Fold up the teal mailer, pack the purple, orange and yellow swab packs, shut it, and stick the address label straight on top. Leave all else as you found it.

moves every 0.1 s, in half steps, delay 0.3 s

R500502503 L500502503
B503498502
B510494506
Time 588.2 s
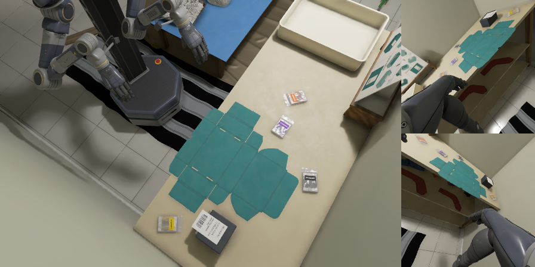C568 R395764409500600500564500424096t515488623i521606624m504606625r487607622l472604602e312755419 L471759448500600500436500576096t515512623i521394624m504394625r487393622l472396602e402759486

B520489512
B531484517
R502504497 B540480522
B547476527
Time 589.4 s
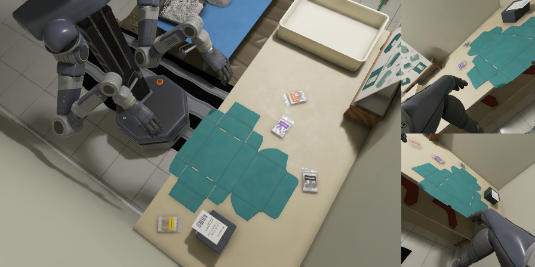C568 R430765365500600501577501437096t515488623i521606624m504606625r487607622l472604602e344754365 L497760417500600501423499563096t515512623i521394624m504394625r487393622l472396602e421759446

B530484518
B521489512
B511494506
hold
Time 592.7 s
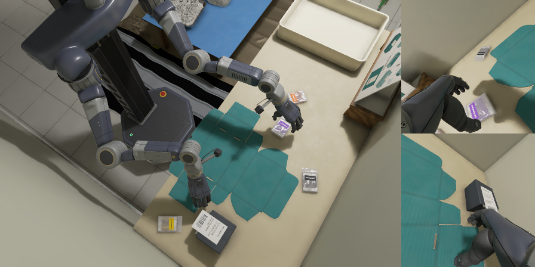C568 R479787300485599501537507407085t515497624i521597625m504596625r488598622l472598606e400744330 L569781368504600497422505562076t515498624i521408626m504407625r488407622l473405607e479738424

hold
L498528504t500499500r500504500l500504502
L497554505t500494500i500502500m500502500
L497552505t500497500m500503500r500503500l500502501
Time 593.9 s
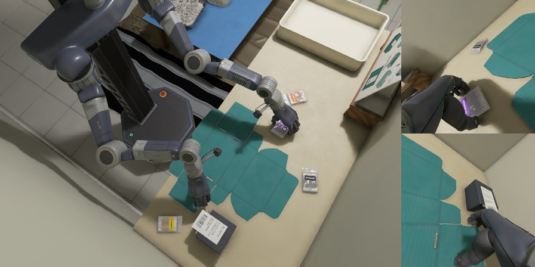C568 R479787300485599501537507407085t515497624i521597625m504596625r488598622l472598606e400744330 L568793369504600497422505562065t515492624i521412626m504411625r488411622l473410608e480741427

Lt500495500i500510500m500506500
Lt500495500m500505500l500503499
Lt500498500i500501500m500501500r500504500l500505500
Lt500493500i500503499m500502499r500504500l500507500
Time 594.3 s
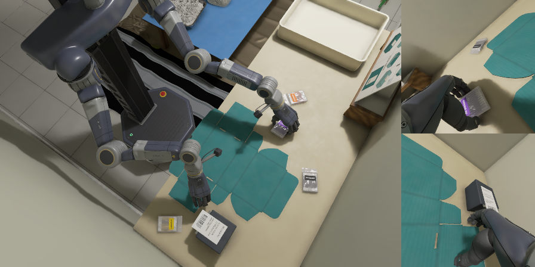C568 R479787300485599501537507407085t515497624i521597625m504596625r488598622l472598606e400744330 L568793369504600497422505562057t515492624i521420626m504420625r488420622l473417610e480741427

Lt500487499i500505499m500502499r500501500
Lt500484499i500506499m500503499r500501500
hold
R501502502 Lt501483499i500507500m500504500l500502500
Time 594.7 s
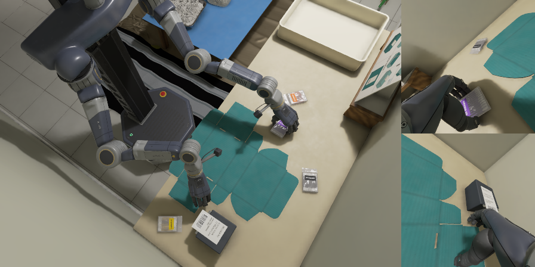C568 R479787300485599501537507407085t515497624i521597625m504596625r488598622l472598606e400744330 L568793369504600497422505562054t515492624i521423625m504422625r488423622l473423610e480741427

hold
hold
Lt501482498i500508498m500505499r500502499l500501500
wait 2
L498500504
L498484504
L500450503
L499424511
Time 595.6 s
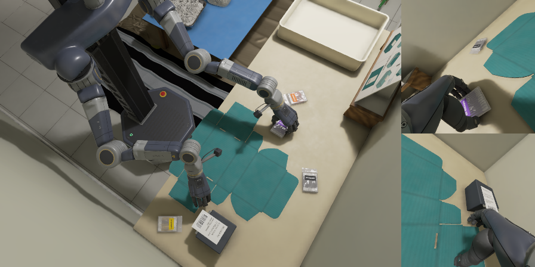C568 R479787300485599501537507407085t515497624i521597625m504596625r488598622l472598606e400744330 L568793369504600497422505562052t515491624i521424625m504424625r487423621l472427609e480741427

L498444551500504500500e481498487
L499482594500508500500e477522498
L501506615500510500500e482532507
L503508618501510502500
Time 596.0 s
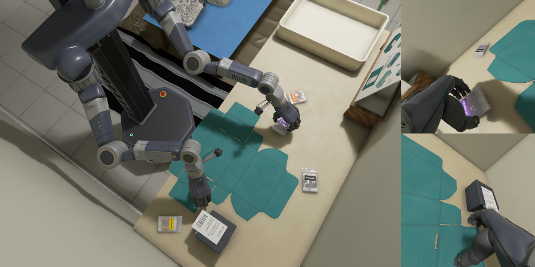C568 R479787300485599501537507407085t515497624i521597625m504596625r488598622l472598606e400744330 L569784370504600497422505562052t516490624i521423625m504423625r487423621l472427609e478740425

L503506618501510502500
L502506617500510503500
L502506617500508503500t499482498i500508499r500501500
L501506615500508500500
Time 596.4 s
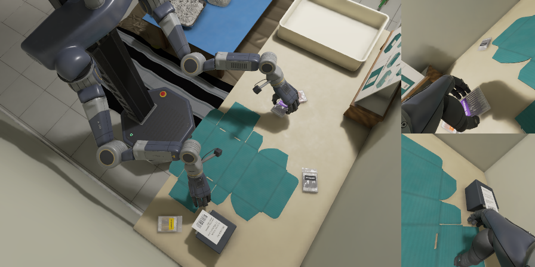C568 R479787300485599501537507407085t515497624i521597625m504596625r488598622l472598606e400744330 L569781391505600497426506567052t516490624i521423625m504423625r487423621l472427609e475746426

L501506615500510500500e516510523
L503510611501510502500e522506524
L502534586501508502500e512514524
L501560556e498522520
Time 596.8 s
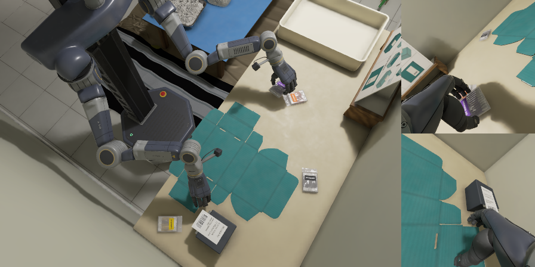C568 R479787300485599502537507407085t515497624i521597625m504596625r488598622l472598606e400744330 L569782416504600496431506572052t515490624i521423625m504423625r487423621l472427609e479751433

L501556527
L500538510500500500500t501487499i500506499m500504499
L498520501t500496500i500502500m500501500r500501500
Lt500501500i500499500m500499500r500499500l500499500
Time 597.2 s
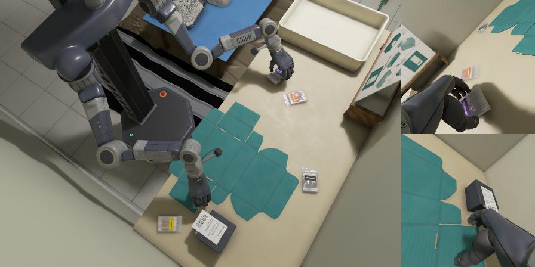C568 R479787300485599501537507407085t515497624i521597625m504596625r488598622l472598606e400744330 L569789434503600496435505576052t515490624i521423625m504423625r487423621l472427609e483754440

Lt500502500i500498500m500498500r500498500l500497500
Lt501504500i500497500m500497500r500497500l500496500
Lt501505500i500496500m500496500r500496500l500495500
Lt501506500i500494500m500493500r500493500l501490500
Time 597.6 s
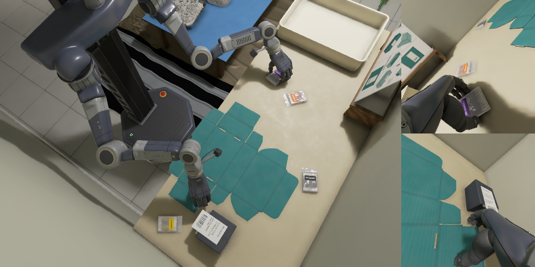C568 R479787300485599501537507407085t515497624i521597625m504596625r488598622l472598606e400744330 L569793435504600496435505576054t514491624i521422625m504422625r487422621l472427609e482755441

Lm500495500
Lt501506501
Ll500497500
L498508504l499497500
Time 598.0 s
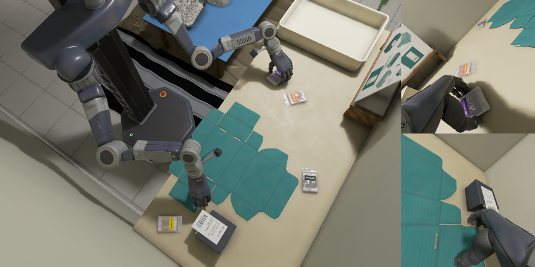C568 R479787300485599502537507407085t515497624i521597625m504596625r488598622l472598606e400744330 L570793435503600497435505576059t514492624i521417625m504417625r487417621l472419610e482755441

L498498504t501506500
L497484503t501503500i500501500r500502500l500501500
L493454488t500494500i500503500m500501500l500502500
L483436470501496502500t500487500i500506500m500503500
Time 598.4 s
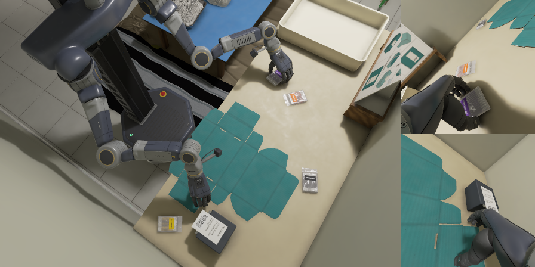C568 R479787300485599501537507407085t515497624i521597625m504596625r488598622l472598606e400744330 L570793435503600497435505576063t514493625i521415625m504414625r487414621l473412609e482755441

L466452442503492503500t500496500i499500500m500501500e461490452
L452478418504490505500t500498500i500501500m500502500e439500447
L444492406505488506500t500503500i500497500m500499500e430506451
L444494406505488506500e430504459
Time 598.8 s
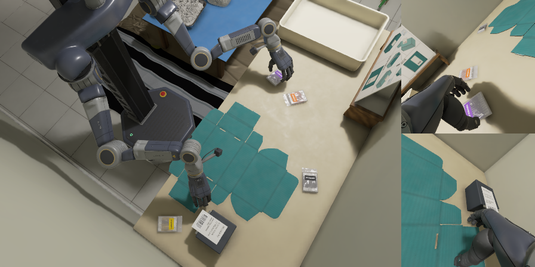C568 R479787300485599501537507407085t515497624i521597625m504596625r488598622l472598606e400744330 L568784432503600497434504575059t515490625i521418625m504415625r487415621l472413610e482753438

L444494406505488506500m500499500e434500463
L444492406505488506500e439496467
L444492406504488505500e444492469
L444494406504490505500e449488469
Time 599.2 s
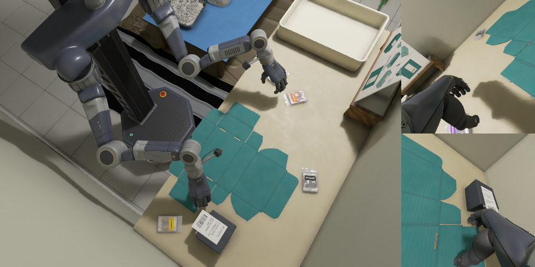C568 R479787300485599502537507407085t515497624i521597625m504596625r488598622l472598606e400744330 L556781412499600501428499569059t515490625i521416625m504416625r487415621l472413609e469754428

L446498405505490506500e456482471
L448508408505490506500
L467530431503492503500
L487550462501494502500
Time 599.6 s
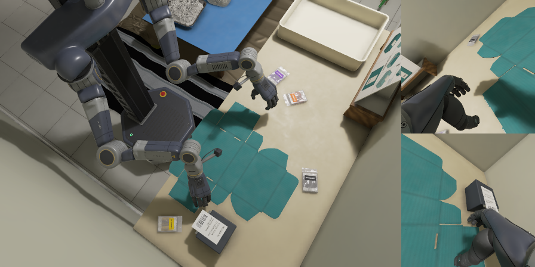C568 R479787300485599501537507407085t515497624i521597625m504596625r488598622l472598606e400744330 L544779391495600504422494562060t515490625i521416625m504415625r487415621l472413609e458753422

L496540485
L499516498
L500502503
hold
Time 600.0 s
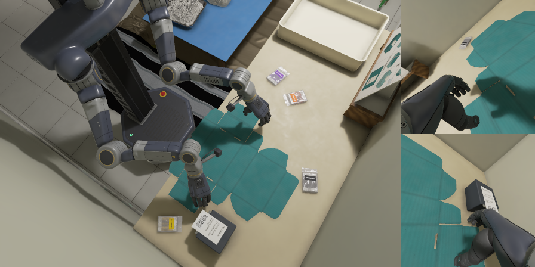C568 R479787300485599501537507407085t515497624i521597625m504596625r488598622l472598606e400744330 L536784376492599506419490557060t515490625i521416625m504415625r487415621l472413609e453752420

hold
hold
Re495514507
Re501532520
Re504544530
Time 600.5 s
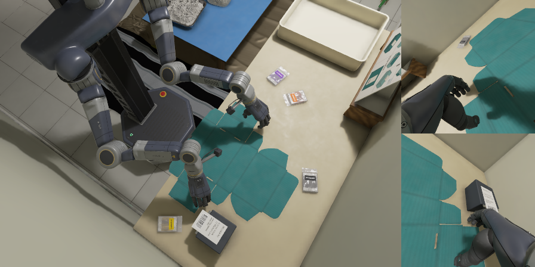C568 R479787300485599501537507407085t515497624i521597625m504596625r488598622l472598606e400744330 L536786375492599506418490557060t515490625i521416625m504415625r487415621l472413609e453752421

Re508546535
Re509542536
Re511538535
Re512534537
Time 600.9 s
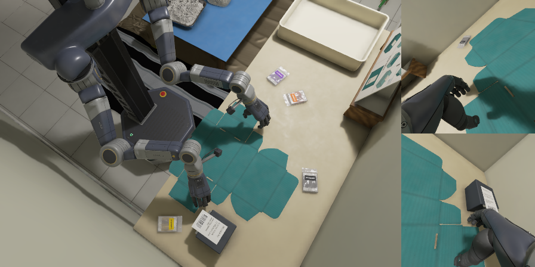C568 R479787300485599502537507407085t515497624i521597625m504596625r488598622l472598606e402750334 L536786375492599506418490557060t515490625i521416625m504415625r487415621l472413609e453752421

Re515530537
Re516526539
R500500503e517524537
Re517520537
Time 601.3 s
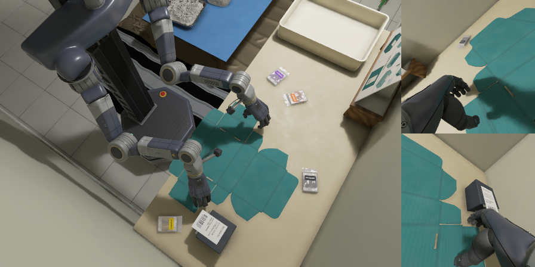C568 R479787300485599502537507407085t515497624i521597625m504596625r488598622l472598606e405758342 L536786375492599506418490557060t515490625i521416625m504415625r487415621l472413609e453752421

Re514516530
hold
hold
R500500503
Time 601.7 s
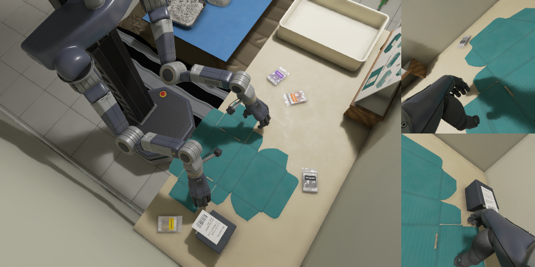C568 R479787300485599502537507407085t515497624i521597625m504596625r488598622l472598606e410763351 L536786375492599506418490557060t515490625i521416625m504415625r487415621l472413609e453752421

hold
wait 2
Le511512514
Le523526528
Le527526530
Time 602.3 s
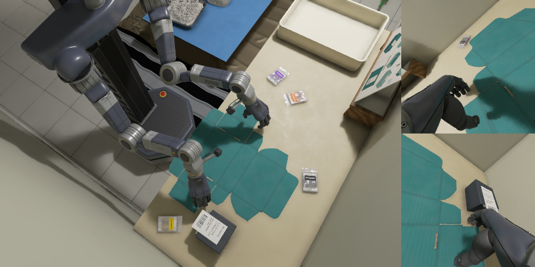C568 R479787300485599502537507407085t515497624i521597625m504596625r488598622l472598606e411764353 L536786375492599506418490557060t515490625i521416625m504415625r487415621l472413609e453752421

L500502503e526522528
Le527518527
Le527516527
Le529512526
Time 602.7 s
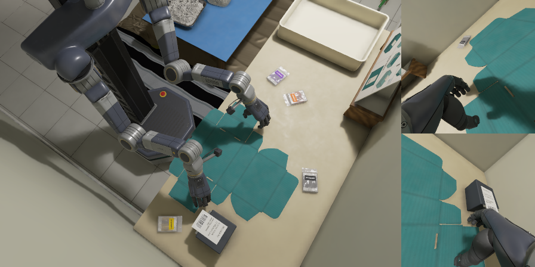C568 R479787300485599502537507407085t515497624i521597625m504596625r488598622l472598606e411764353 L536786375492599506418490557060t515490625i521416625m504415625r487415621l472413609e457757426

Le529508526
Le530506524
Le530504524
Le525500518
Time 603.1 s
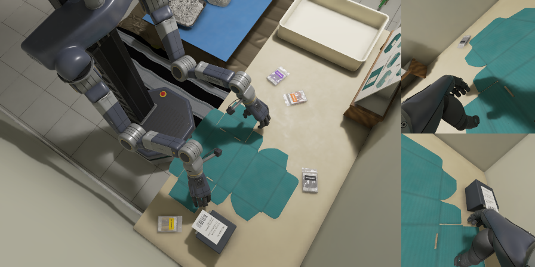C568 R479787300485599502537507407085t515497624i521597625m504596625r488598622l472598606e411764353 L536786375492599506418490557060t515490625i521416625m504415625r487415621l472413609e464762433

hold
hold
hold
R503512500 L497514505
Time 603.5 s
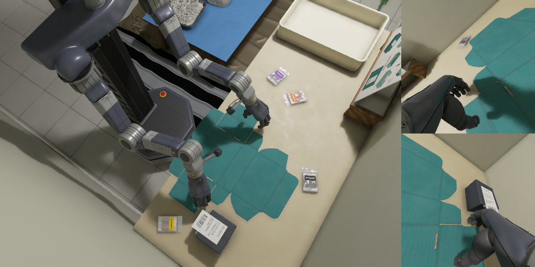C568 R479787300485599502537507407085t515497624i521597625m504596625r488598622l472598606e411764353 L536786375492599506418490557060t515490625i521416625m504415625r487415621l472413609e470764440

R506524498 L495528507
R503530500 L497536505
R501528504 L495532504
R497518513 L487520503
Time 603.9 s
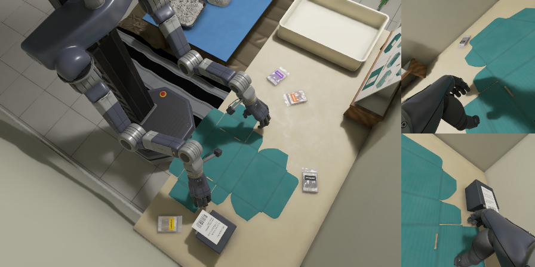C568 R479788300485599502537507407085t515497624i521597625m504596625r488598622l472598606e411764353 L536787375492599506418490557060t515490625i521416625m504415625r487415621l472413609e470764440

R495508522 L479510506
R490506532502490499500 L481510528
R487504539503478497500t500501500r500497500 L484510554
R488504543505474496500t500508501i500493501m500497500l500498501 L490510570m500502501
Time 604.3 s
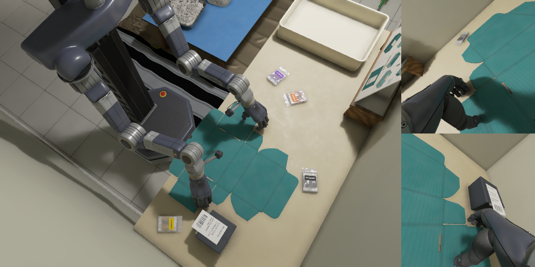C568 R480793300485599501537507407086t515497624i521599625m504596625r488598622l472598606e410766355 L535792376492600506418491557060t515490625i521415625m504415625r487415621l472413609e468766442

R491504546506474498500t501519501i500488502m500494500r500496500l501496502 L497510575i500502501
R494504549506474498500t501532499i500481502m500490500 L502510573
R496506552507472497500t502533496i500479501m500489500r500496500l500496502 L504510571
R500506557509472498500t501524495i501480499m500489499 L507510572503498503500i499502500
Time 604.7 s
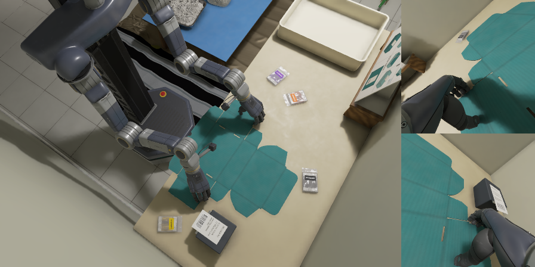C568 R478793307488599500548506412084t515499625i520599625m504597625r488595622l472598606e405770358 L532792384493600505418491557061t515490625i521415625m504415625r487415621l472413609e464771448

R504508562507474499500t499479500i502502499m500500501r500495500l500496501 L508510573
R510508566507474499500i502510498m500504500r500497500l500498501 L511510574m499500500
R513506570507472499500t499483502i502504499m500496500r500490500l500492501 L512510572i499502500
R516506574508472501500t500492500i502504500m500500499r500498500l500498501 L512510572
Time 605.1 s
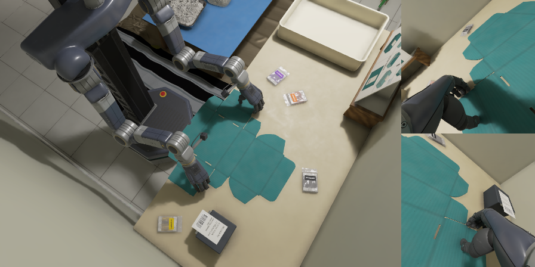C568 R477792317491600502564507424032t517534622i520579626m504584625r488591622l472593608e401774362 L533792398493600505418492557060t515490625i522415626m504416626r487415621l472413609e462775454

R517500571510474500500t500495500i501504500m500503500r500503500l500502500 L511504568t500497500i499504500m500505500r500504500l500504500
R516464541512486498500t500493500i501507500m500507500l501503499 L504476543503506503500t500489500i500511500m500512500r500512500l500511500
R514428504513502497500i501505500r500504500l500502499 L491448515503516500500i500512500m500512500r500512500l500511500
R518428481519514492500i500501500l500503499 L476452496503528495500t500489500i500512500m500513500r500512500l500510500
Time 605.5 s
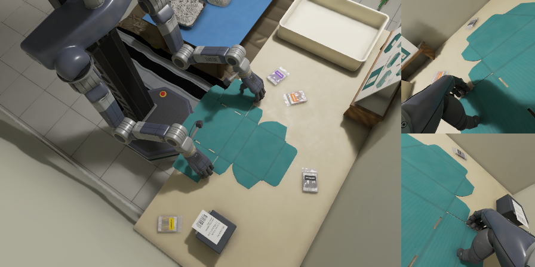C568 R480793330492600504578509438058t515511624i521585625m504583625r488584622l472586610e399776366 L535792412493600505418492557059t515490625i521416626m504416625r487415621l472413609e460777459

R518454475526518491500i499498501 L465476492503534495500t500489500i500513500m500512500r500512500l500511500
R521472475531520490500 L461492493503538495500t500489500i500507500m500506500r500510500l500511500
R524478475530522489500 L461498493502538493500t500495500i500507500m500505500r500505500l500505500
R524484475530522489500i500499500 L461502493502538493500t500495500r500502500l500503500
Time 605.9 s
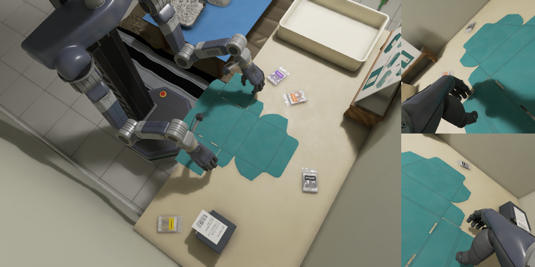C568 R484782334495599514579512440071t515505624i522592625m504590625r488590622l473588610e405772361 L534785417495600507425491566036t515480625i521428626m504430626r487428621l472425610e463777459

R521486475530522489500 L461502493502538496500t500493498i500506499m500504499r500501500
R521486475530522489500 L461502493501538494500t500497499i500501499m500501499
R522486477530522489500 L460502492502538493500
R524488478528522490500 L460502492502538493500m500499500
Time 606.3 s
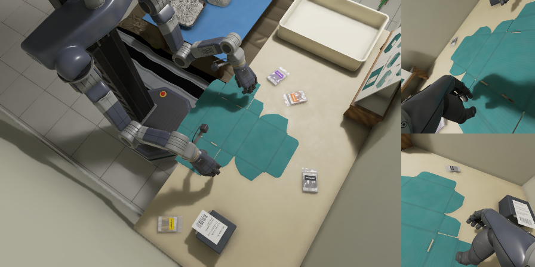C568 R489776329507593536570522432071t515504624i521590626m504590625r488590622l473592608e410767357 L525783415503599510446493584018t515471625i521438626m504438626r487437622l472435610e460778462

R522488477528522490500 L461502493502538496500
R521488478530522489500 L461504493502538496500
R521488478530524489500 L461502493502536493500
R522488480530522489500 L461502493502538493500
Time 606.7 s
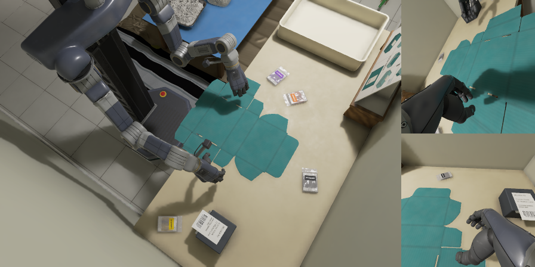C568 R494773323521581554560533427070t515504624i521589625m504590625r488590622l473592608e414763355 L517783412511599510472493596013t515467624i521439625m504439625r487438622l472436610e457779464

R522488480530522489500 L459502494501538494500
R522490480528522490500 L461502493501538494500
R522490480528522490500 L461502493503538495500
R520490481530522489500 L461504493503538495500
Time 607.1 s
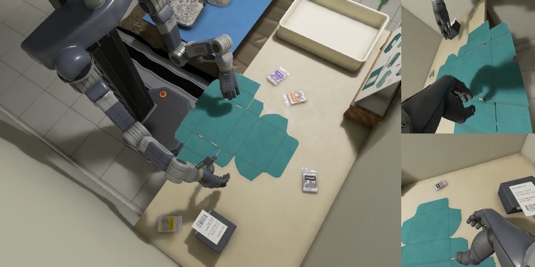C568 R500769318537565566551545427070t515504624i521589625m504590625r488590622l473592608e417760353 L509783410518598508500492600013t515468624i521439625m504439625r487438622l472436610e456780466

R519492482530524489500 L459506494502538493500
R517496486530522489500 L457508494501538494500
R515502490529522492500 L453512497502536496500
R513510494529522492500 L452524498502526496500
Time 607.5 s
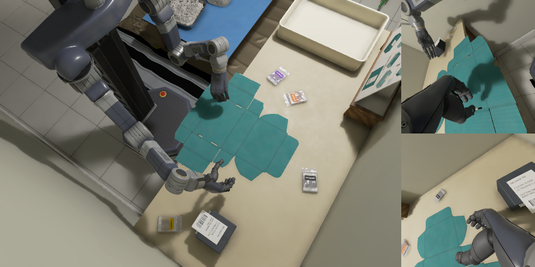C568 R506766314553546571544558431070t515504624i521589625m504590625r488590622l473592608e420757352 L500784408524597503528490595013t515468624i521439625m504439625r487438622l472436610e455781467

R510518497530522489500 L457534501500514497500
R505528503530522489500 L474524503
R502534509528522490500
R501528507521516494500
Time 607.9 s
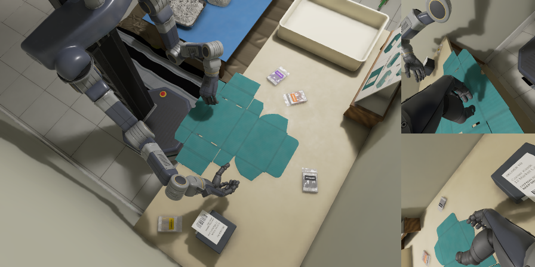C568 R510766310567525569537570439070t515504624i521589625m504590625r488590622l473592608e421758354 L491786406529596498551487585014t515468624i521439625m504439625r487438622l472436610e451782469

R501516507512510496500
R501506504
R498502504 L500502503
hold
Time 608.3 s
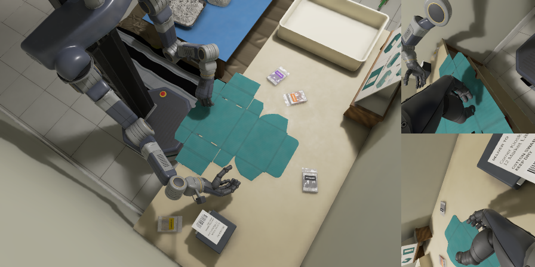C568 R511771311578507562534579448070t515504624i521589625m504590625r488590622l473592608e419763359 L487789406529596497553486584014t515468624i521439625m504439625r487438622l472436610e448783472

hold
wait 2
L502522499
L503538495500498500500
L502536496
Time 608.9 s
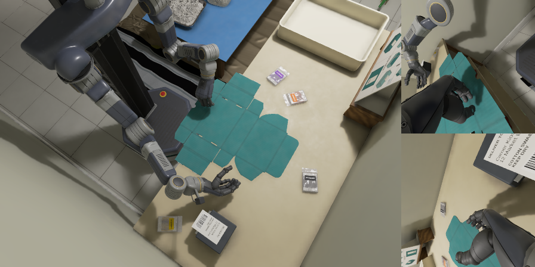C568 R511772311580505560534579449070t515504624i521589625m504590625r488590622l473592608e418764360 L487789406529596497552487584014t515468624i521439625m504439625r487438622l472436610e448783472

R505504506501500502500 L503526500
R528514519507502505500 L501516502i500498501
R552524535512504508500
R557520554508502507500 Lm500499501
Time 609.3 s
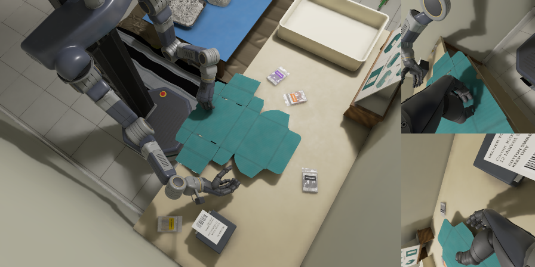C568 R511772311580505560534579449070t515504624i521589625m504590625r488590622l473592608e418764360 L488795405529596498552486585013t515468624i521440625m504439625r487438622l472436610e446783473

R550508565503502503500e509504514 L503502503
R544504567501502502500 L503500503499500498500i501499500
R538502559 L506496501496500495500
R523502538501500502500 L522486492490500485500m500499501
